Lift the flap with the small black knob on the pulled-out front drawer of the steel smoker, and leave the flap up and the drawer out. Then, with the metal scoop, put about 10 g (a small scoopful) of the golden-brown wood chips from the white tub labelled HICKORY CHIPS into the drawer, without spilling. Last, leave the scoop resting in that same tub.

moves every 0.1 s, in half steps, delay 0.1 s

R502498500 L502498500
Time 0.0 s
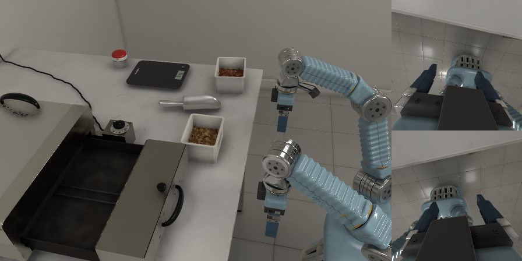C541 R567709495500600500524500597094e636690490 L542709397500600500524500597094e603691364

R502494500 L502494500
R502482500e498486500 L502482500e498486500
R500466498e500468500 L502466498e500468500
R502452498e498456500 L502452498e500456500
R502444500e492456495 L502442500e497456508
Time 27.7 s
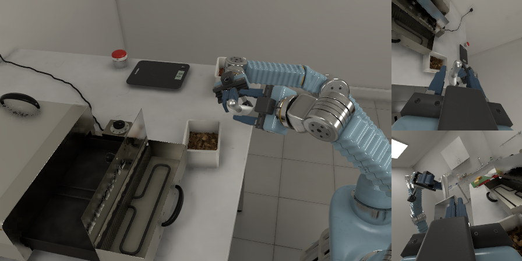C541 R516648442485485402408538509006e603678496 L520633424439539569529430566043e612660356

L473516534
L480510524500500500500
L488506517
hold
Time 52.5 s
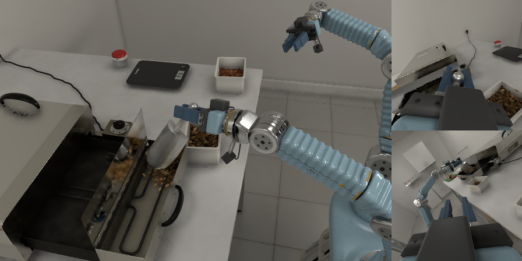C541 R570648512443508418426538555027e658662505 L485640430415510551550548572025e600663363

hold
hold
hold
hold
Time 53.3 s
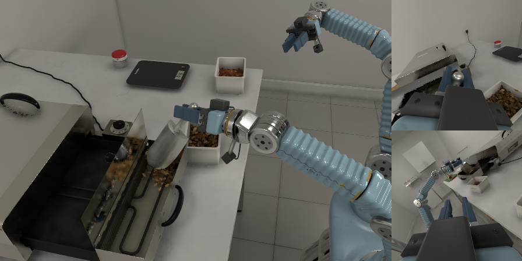C541 R570648512443508418426538555027e658662505 L485640430415510551550548572025e600663363

hold
hold
hold
hold
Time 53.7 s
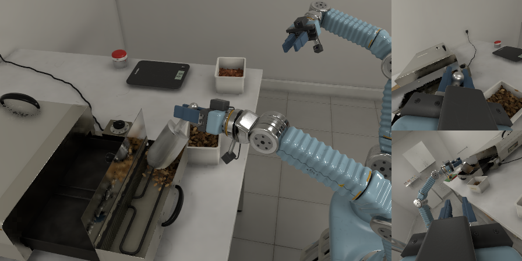C541 R570648512443508418426538555027e658662505 L485640430415510551550548572025e600663363

L493494485511498493500
L483488468524496484500
L467480443545494472500
L455474421562490462500
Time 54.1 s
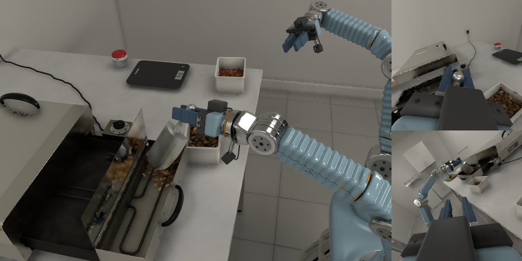C541 R570648512443508418426538555027e658662505 L483639427415511551551539576025e598663363

L450474411573490453500
L455478409579490451500
L466488412579490451500
L480498420577490451500
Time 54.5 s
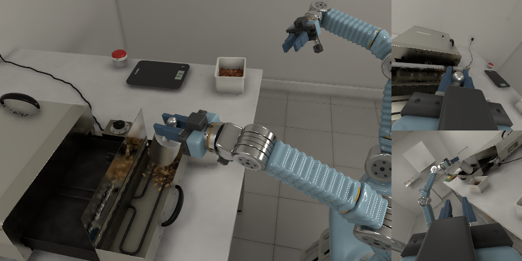C541 R569648512443508418426538556027e658662505 L473635410416513552549482585025e590667363

L499512450571490455500
L515528487560492458500
L537544532548496462500
L552556565540500466500
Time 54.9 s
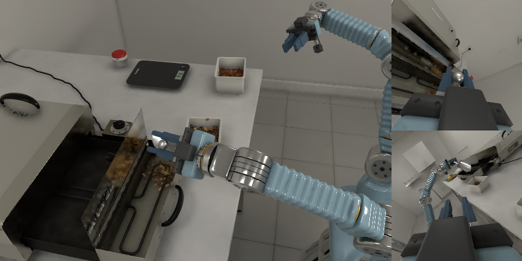C541 R570648512443508418426538555027e658662505 L472638400416514553529429564025e590668359

L560562584535500467500
L560562586533500469500
L553564577523500474500
L544564569508502481500
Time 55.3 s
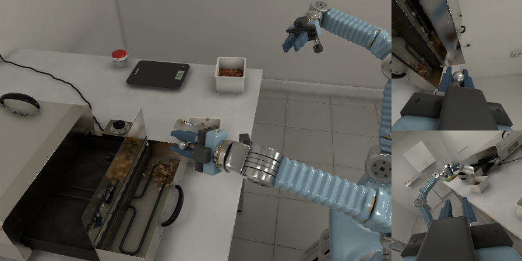C541 R570648512443508418426538555027e658662505 L483650415420518557510410542025e602663356

L529560551491502489500
L516554538480500496500
L507542529480500500500
L505532527484500500500
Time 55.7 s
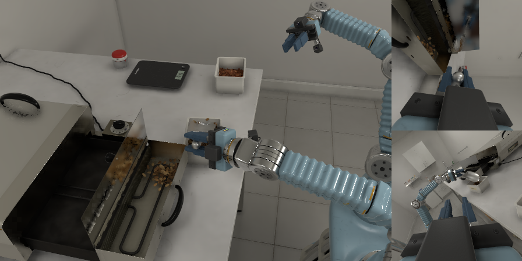C541 R570648512443508418426538555027e658663505 L489663427422526556502410545025e605662358

L504522518490500501500
L505514513
L502508504
L502504500
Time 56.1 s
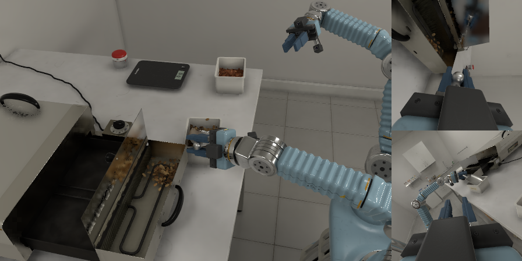C541 R570648512443508418426538555027e658662505 L489669431421530554502414552025e604662360

hold
hold
hold
hold
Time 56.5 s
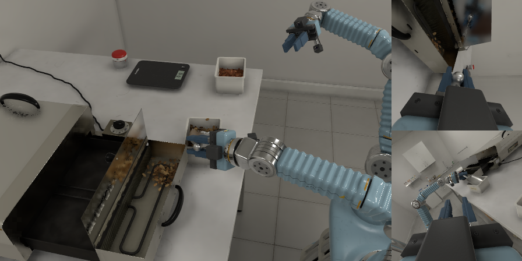C541 R570648512443508418426538555027e658662505 L489670431422531554502414552025e604662360

hold
hold
hold
hold
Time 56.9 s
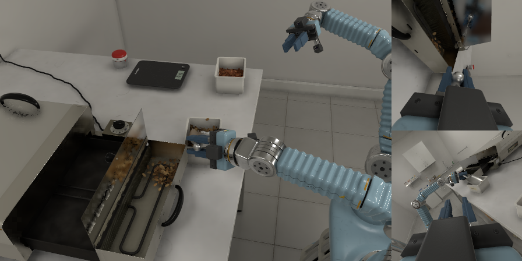C541 R570648512443508418426538555027e658662505 L489670431422531554502414552025e604662360

hold
hold
hold
hold
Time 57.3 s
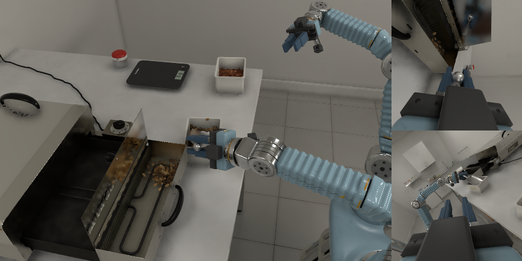C541 R570648512443508418426538555027e658662505 L489670431422531554502414552025e604662360

hold
hold
hold
hold
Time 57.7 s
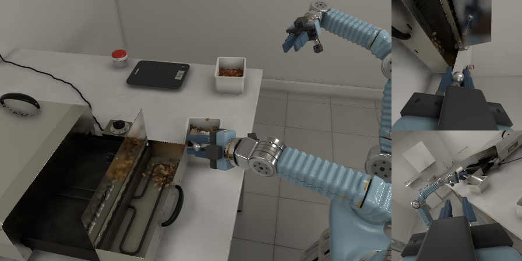C541 R570648512443508418426538555027e658662505 L489670431422531554502414552025e604662360

hold
hold
hold
hold
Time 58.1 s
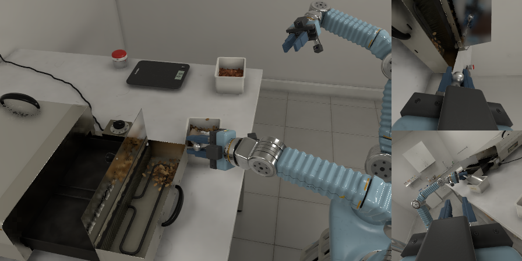C541 R570648512443508418426538555027e658662505 L489670431422531554502414552025e604662360

hold
hold
hold
hold
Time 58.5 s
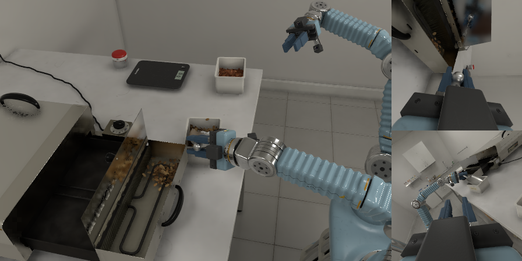C541 R570648512443508418426538555027e658662505 L489670431422531554502414552025e604662360

hold
hold
hold
hold
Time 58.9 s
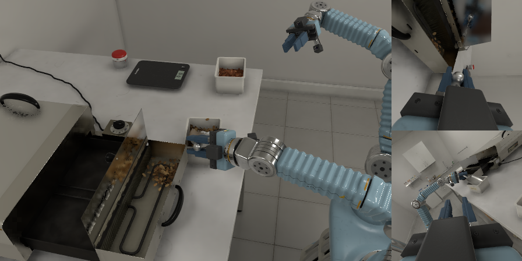C541 R570648512443508418426538555027e658662505 L489670431422531554502414552025e604662360

hold
hold
hold
hold
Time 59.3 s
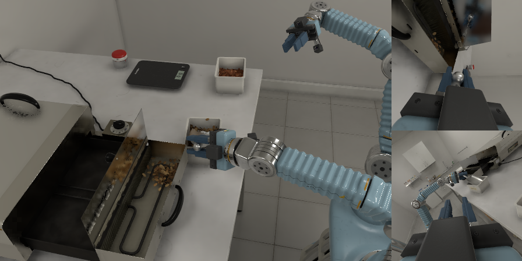C541 R570648512443508418426538555027e658662505 L489670431422531554502414552025e604662360

hold
hold
hold
hold
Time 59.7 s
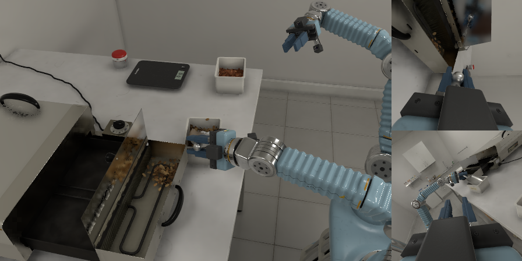C541 R570648512443508418426538555027e658662505 L489670431422531554502414552025e604662360

hold
hold
hold
hold
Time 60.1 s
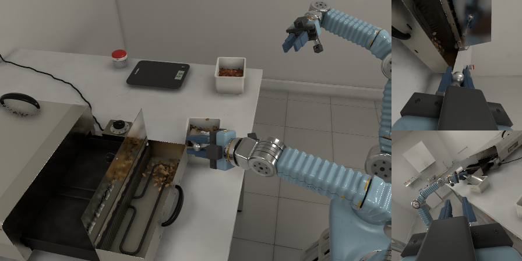C541 R570648512443508418426538555027e658662505 L489670431422531554502414552025e604662360

L502496500500500500527
hold
hold
hold
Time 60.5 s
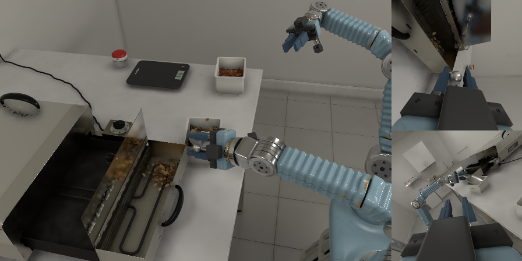C541 R570648512443508418426538555027e658662505 L489670431422531554502414552043e604662360

hold
hold
hold
L507496495
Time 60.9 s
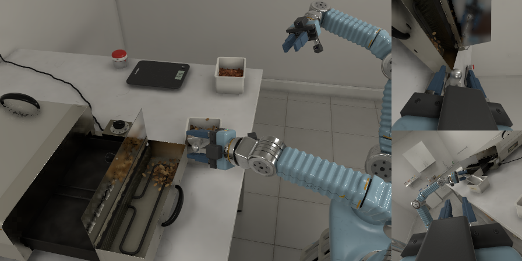C541 R570648512443508418426538555027e658662505 L489670431422531554502414552052e604662360

L515492487
L532484477
L547478466
L558476459
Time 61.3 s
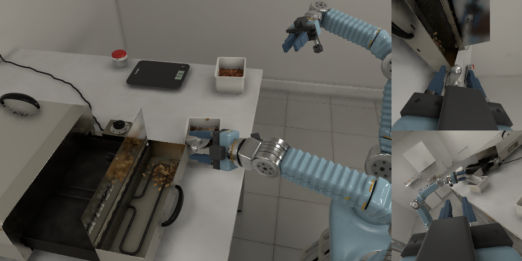C541 R569648512443508418426538555027e658662505 L492669429422530554502414552052e607661358

L565476454
L571478453
L575482449
L565490454
